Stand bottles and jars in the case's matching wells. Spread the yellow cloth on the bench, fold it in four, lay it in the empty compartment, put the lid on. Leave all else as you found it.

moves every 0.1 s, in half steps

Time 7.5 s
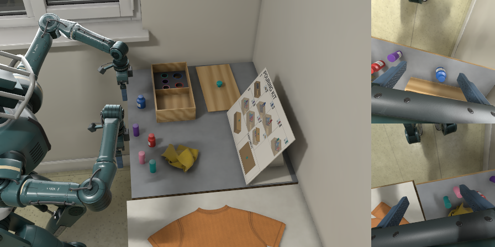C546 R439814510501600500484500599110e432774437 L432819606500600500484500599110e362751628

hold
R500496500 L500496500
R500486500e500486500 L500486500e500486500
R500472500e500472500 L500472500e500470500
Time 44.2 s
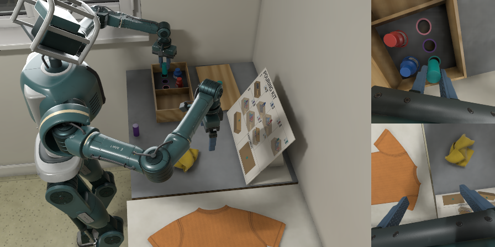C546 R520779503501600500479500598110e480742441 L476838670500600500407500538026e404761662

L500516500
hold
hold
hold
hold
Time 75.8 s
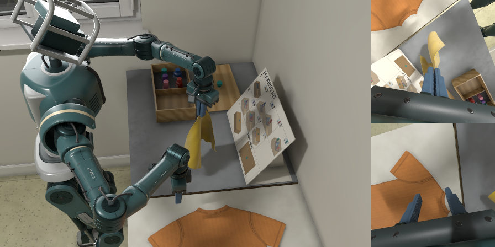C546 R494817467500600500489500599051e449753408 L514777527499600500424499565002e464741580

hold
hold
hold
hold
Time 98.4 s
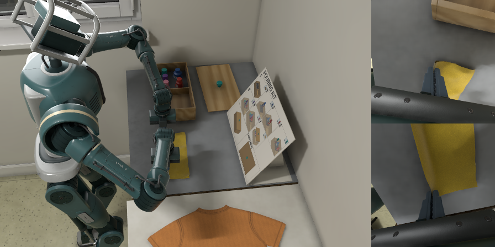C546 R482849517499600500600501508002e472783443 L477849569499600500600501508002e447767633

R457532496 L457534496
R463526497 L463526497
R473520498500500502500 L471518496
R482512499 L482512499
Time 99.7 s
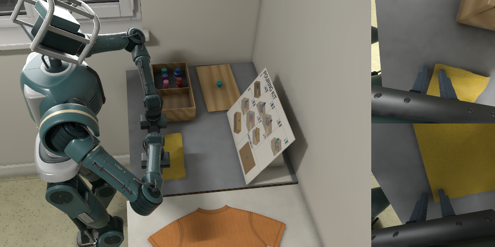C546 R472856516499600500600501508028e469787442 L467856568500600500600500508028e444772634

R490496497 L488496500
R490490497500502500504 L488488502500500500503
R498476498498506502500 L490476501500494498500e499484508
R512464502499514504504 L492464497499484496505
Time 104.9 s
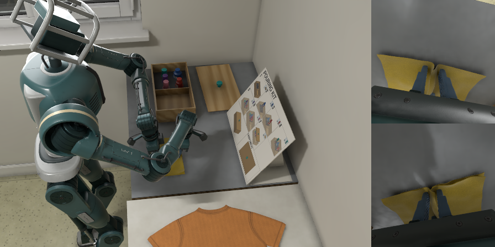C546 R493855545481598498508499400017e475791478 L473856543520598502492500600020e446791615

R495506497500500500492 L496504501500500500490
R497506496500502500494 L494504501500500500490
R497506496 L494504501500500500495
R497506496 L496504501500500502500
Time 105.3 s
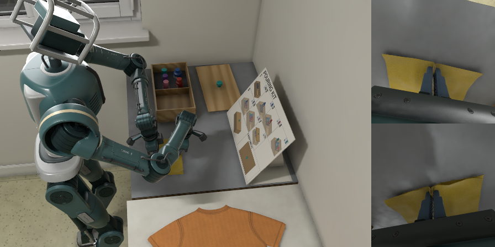C546 R493855545481598499508500400004e475792477 L473856543521598501492500600005e446791615

hold
hold
R500506498498500500490
R500504498 L498502500
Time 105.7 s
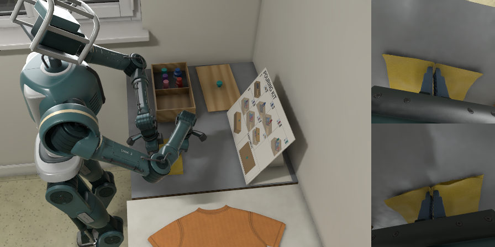C546 R493855545481598498508500400004e475792477 L473856543520598501492500600004e446791615

R499494494 L498494498
R499482492 L497480496
R503464490 L501462490
R503452490 L502454488
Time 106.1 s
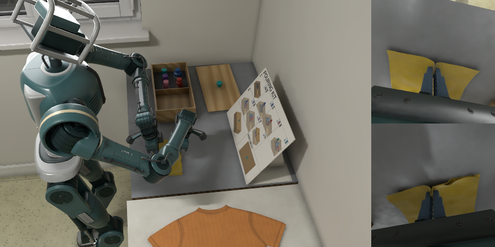C546 R492851544481598498508499400004e476790475 L472852542520598502492500600004e447790614

R503458490 L502458488
R501470492 L501470492
R501484496 L501484496
hold
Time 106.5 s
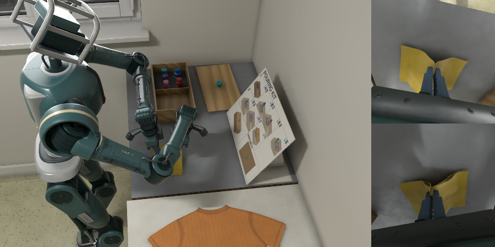C546 R493845542481598498508499400004e477788473 L473845540520598502492500600004e449788613

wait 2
L498500500
R499496496 L499496496
R501486490 L501486490e509490493
R503472477 L503472477e516486482
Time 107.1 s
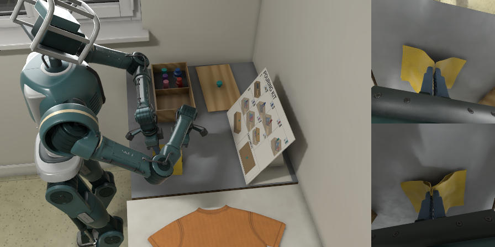C546 R493843541481598498507499400004e477787471 L473844539520598502492500600004e449787612

R505456465 L503458463e522484469
R506444455500500502500 L503444453
R507436451 L503436447
R505442453 L501442451
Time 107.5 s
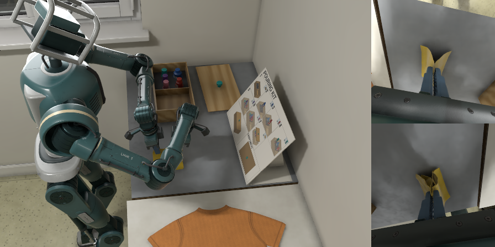C546 R494832532481598498507499400004e479783463 L473833530520598502492500600004e454783604

R505456463 L501456464
R504478483
R503502508 L499502506
R500520530 L496520527
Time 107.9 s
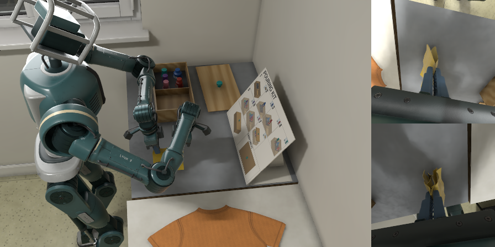C546 R494827528480598498508499400004e479781459 L474827526520598502492500600004e456781600

R498530545 L494530543
R497534553 L493536553
R498536557 L492538558
R496538557 L492540558e476506558
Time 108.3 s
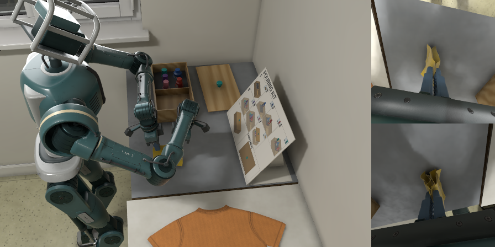C546 R494833537480598497508499400004e479784469 L473833534520598502492500600004e452784610

R496542555 L492544556
R497546553 L494548555
R497546553 L493550553
R497546551 L493548551
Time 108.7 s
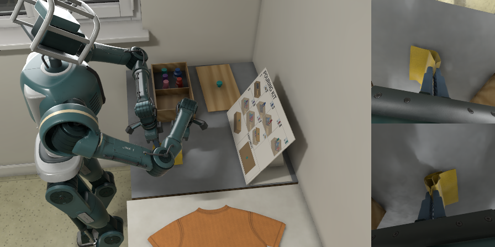C546 R493842549480598497508499400004e478787481 L472842546520598502492500600004e446786620

R497544549 L493546549
R498538543 L493540548
R497530539 L494534541
R498522531 L493526533
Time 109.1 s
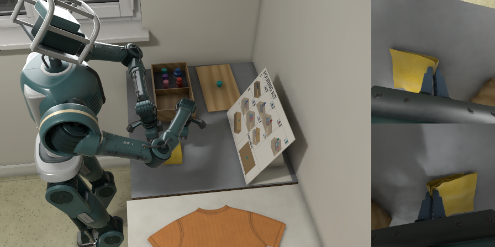C546 R492851559480598497508499400004e475788491 L471851557520598502492500600004e440787628

R499516522 L495520523
R502510512 L496512515
hold
hold
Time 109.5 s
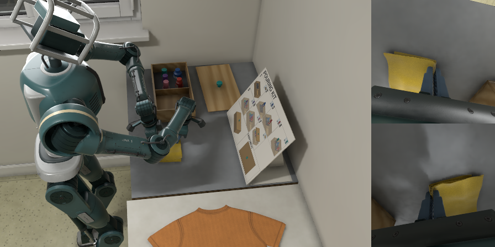C546 R491853562480598498508499400004e474788495 L471854560520598502492500600004e438787630

R500504500
hold
R500504502500500498510 L496504503500500502509
L497504505
R499502506500500500515 L499502508500500500518
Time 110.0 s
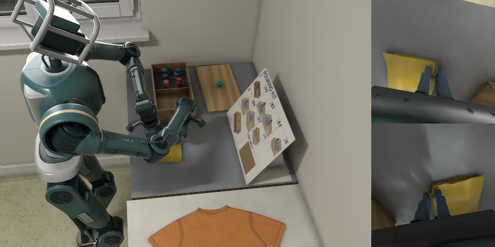C546 R492854563481598497508499400014e474789495 L471854560520598502492500600013e438787630

R499500510 L500500512e497490510
R498496512500500500507 L500496512500500500508
R500490512 L500490512
R503476508 L498482512
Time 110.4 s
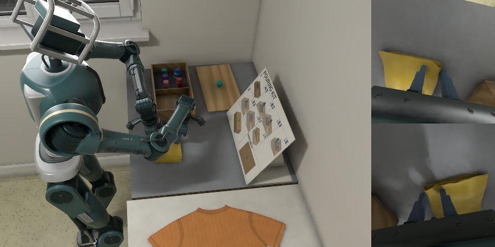C546 R491853565481598497508499400030e473788498 L471853563520598502492500600030e437786632

R508456499 L500470512
R515444480 L501468506
R522438455 L501474504
R521442430502500498500 L500482502
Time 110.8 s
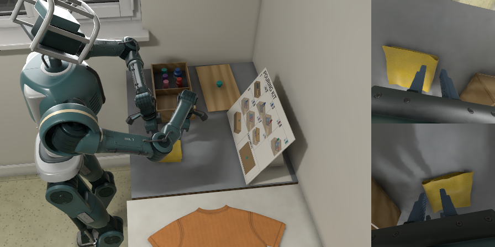C546 R494842561481598498508499400030e477784492 L470847564520598501492500600030e437783635

R508452412501500496500 L500486500
R496462400501500494500 L500488498
R489468394501500494500 L500488500
R487470393499500492500 L506486499498500502514
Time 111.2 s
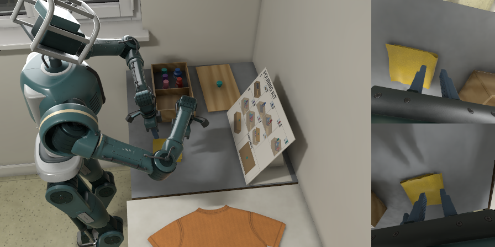C546 R495834544485599499507500400030e480783469 L470845564520598502492500600030e438782635

R487470391499498492500 L515480494499500508500
R487470391501498494500e477490392 L531476488500500516518
R487470391501500494500 L548468483499500524500
R487470393501500494500 L548468483498500527500
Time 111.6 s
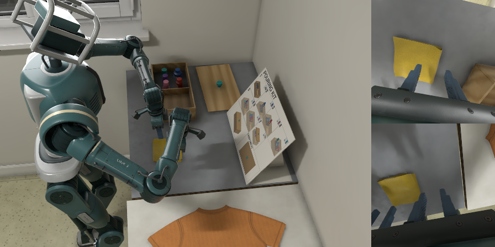C546 R492826518493600500508500400030e475780446 L476839562509600501492500600050e443779631

R489470392499500494500 L533476487499500520500
R487472395499500494500 L515488492499500510500
R487470397501500492500
R489474411501500494500 L502500500
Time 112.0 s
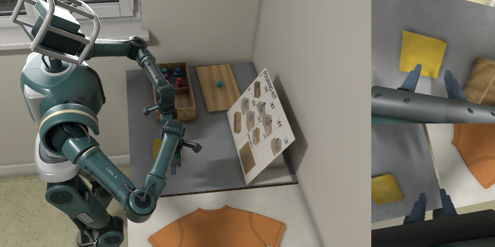C546 R489820495498600500508501400030e465773425 L481836560499600500492500600050e447777627

R493482434499500496500
R497490462
hold
R500500498500500500500
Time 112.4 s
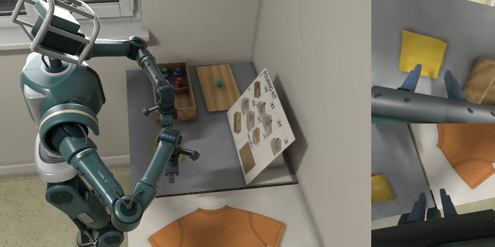C546 R488817486500600500508500400030e458768417 L481836560499600500492500600050e447777627

hold
hold
L500516502e498500502
R500500500 L501534506
L502556512500502500500
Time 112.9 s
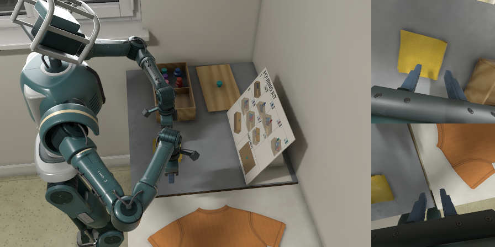C546 R488817486501600500508500400030e458768417 L481839561499600500492500600050e446778627

L500572512
L499570510
L499558506
L501538504
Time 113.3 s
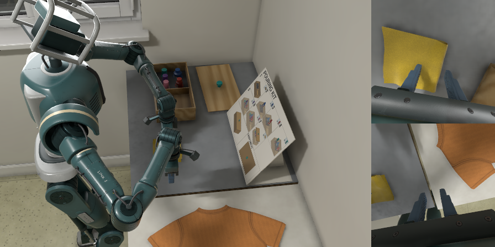C546 R488817486501600500508500400030e458768417 L481853563499600500493500600050e444784626

L500522502
L502510500
L500504500
hold
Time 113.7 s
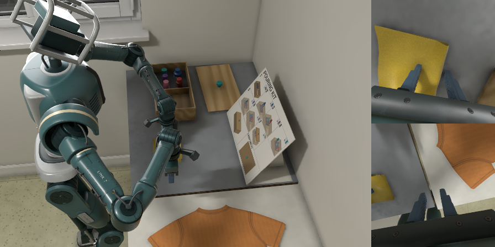C546 R488817486501600500508500400030e458768417 L481856563500600500493500600049e443785626

L500504500500500500500
hold
L498504500500500500500
L496504501500500500490
hold
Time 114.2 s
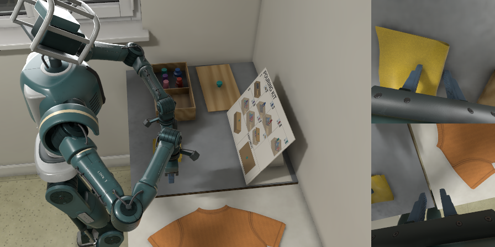C546 R488817486501600500508500400030e458768417 L481856563500600499494501600042e443785627

L496504501500500500484
L496504503
L494504503500500502490
hold
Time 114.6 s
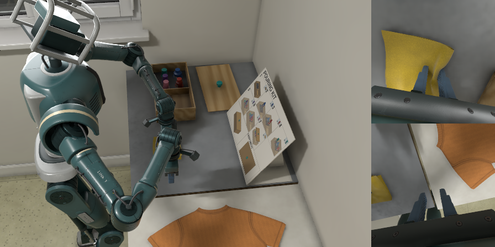C546 R488817486501600500508500400030e458768417 L481856563500600498494502600021e442785627

L494504503502500500490
L494504503502500500490
L494504503502498502494
L494504503500498502494
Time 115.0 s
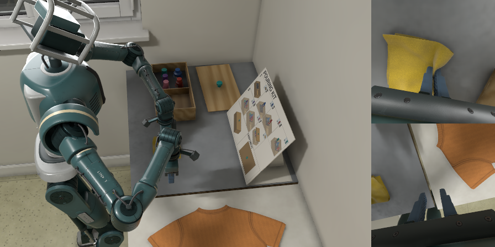C546 R488817486501600500508500400030e458768417 L480856563500600499493501600005e442785627

hold
L496504499
hold
L496504499502502502490
hold
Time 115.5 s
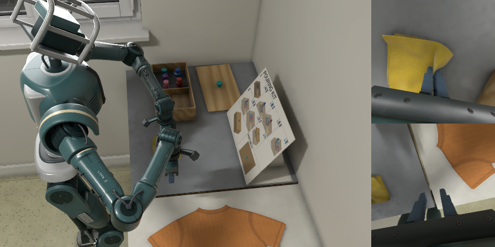C546 R488817486501600500508500400030e458768417 L480856563500600499493501600004e442785627

L498504500500500500500
L498504500
hold
hold
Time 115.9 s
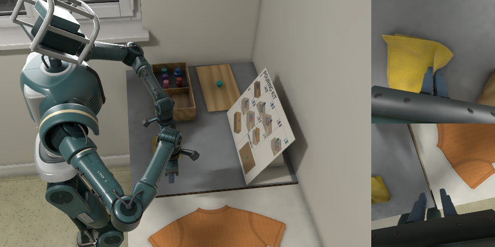C546 R488817486501600500508500400030e458768417 L480856563501600499493501600004e442785627

L498496498
L497486496
L501470494e510482501
L503456492
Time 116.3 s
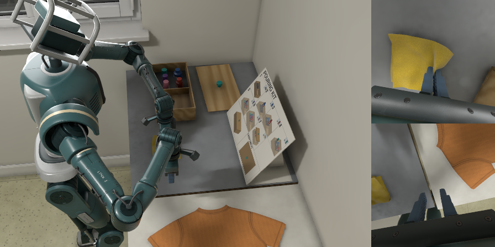C546 R488817486501600500508500400030e458768417 L480851562500600499493501600004e443784627

L503440490
L503428490
L503416494
L504410501500498502500
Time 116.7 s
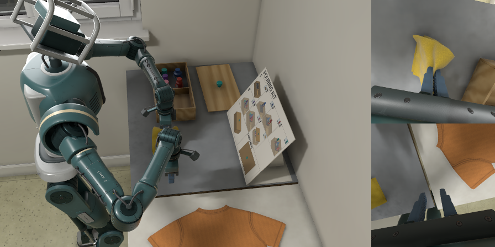C546 R488817486501600500508500400030e458768417 L480836560500600499493501600004e446778628

L504406514
L505406523502496502500e507450519
L507410537e498450529
L509416551502496502500e489456534
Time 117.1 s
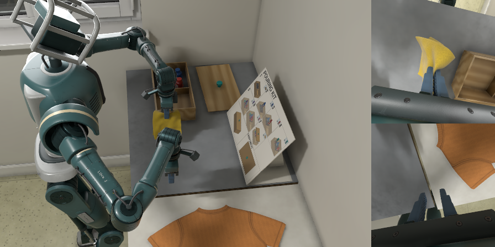C546 R488817486501600500508500400030e458768417 L481816567500600500491500600004e447768632

L511430567500496502500e478460542
L515442577
L518456588502498500500
L521470594502498500500
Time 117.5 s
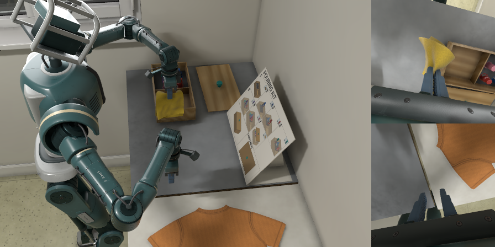C546 R488817486501600500508500400030e458768417 L485804584500600500489500599004e440761642

L522486596
L521498590
L517508576
L515514561
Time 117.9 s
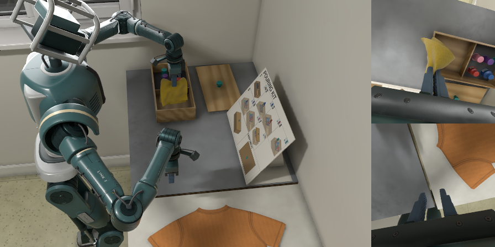C546 R488817486501600500508500400030e458768417 L489804601499600500489500599004e432759649

L510516541
L506516525
L502514514
L501512506
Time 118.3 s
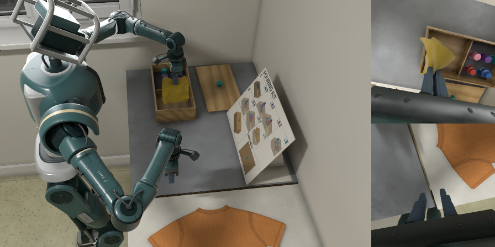C546 R488817486501600500508500400030e458768417 L490807606499600500489500599004e430760651

L500508500
hold
hold
hold
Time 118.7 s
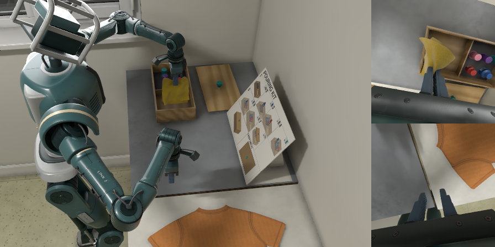C546 R488817486501600500508500400030e458768417 L490808606499600500489500599004e429761651

hold
hold
hold
hold
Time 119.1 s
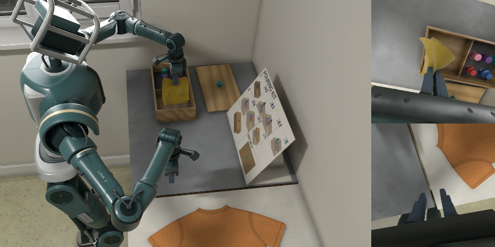C546 R488817486501600500508500400030e458768417 L490808606499600500489500599004e429761651

hold
L499502508
L498506516
L498514527
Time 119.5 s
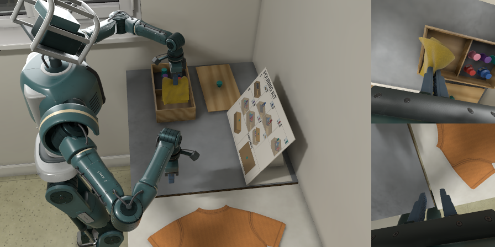C546 R488817486501600500508500400030e458768417 L490809607499600500489500599004e429761651

L497522533
L496532529
L496542517e489506506
L498550502
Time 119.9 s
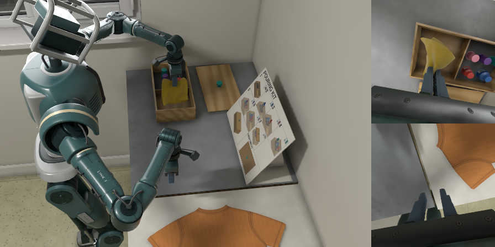C546 R488817486501600500508500400030e458768417 L489817613499600500489500599004e425762653

L503550492
L503548477
L502544471
L503542477
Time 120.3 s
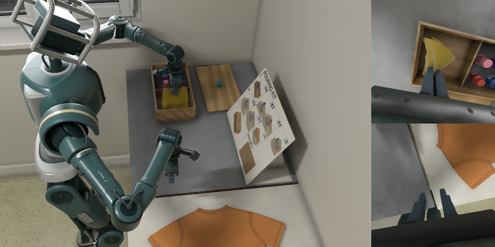C546 R488817486501600500508500400030e458768417 L489825609499600500489500599004e427766651

L501542492
L497544510
L496546527
L495544539
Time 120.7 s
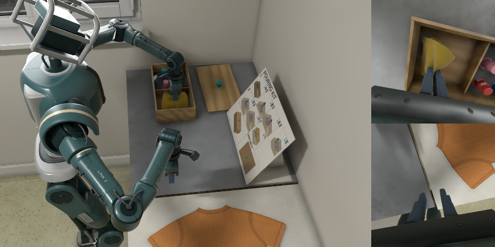C546 R488817486501600500508500400030e458768417 L489836611499600500489500599004e426770650

L494544543502500500500
L494542543
L496540541
L495538539
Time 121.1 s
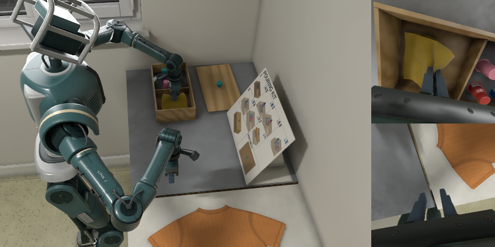C546 R488817486501600500508500400030e458768417 L488844619499600500489500599004e422772652

L495536535
L496532529
L497526525
L499518518
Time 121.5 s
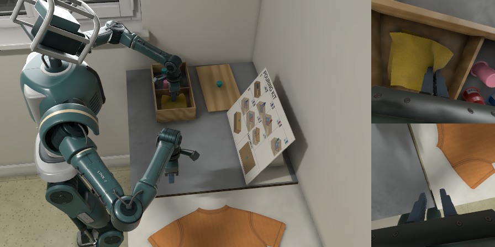C546 R488817486501600500508500400030e458768417 L487851626499600500489500599004e420774652

L500512512
hold
L500502500
hold
hold
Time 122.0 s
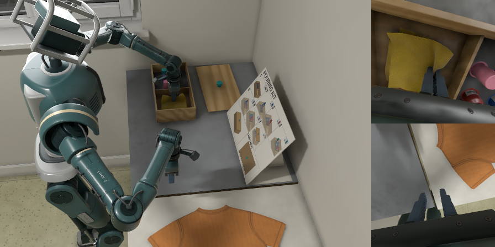C546 R488817486501600500508500400030e458768417 L487852627499600500489500599004e420775652

L500500500
L500500500500500500510
L500500502500500500506
L500500502500500500509
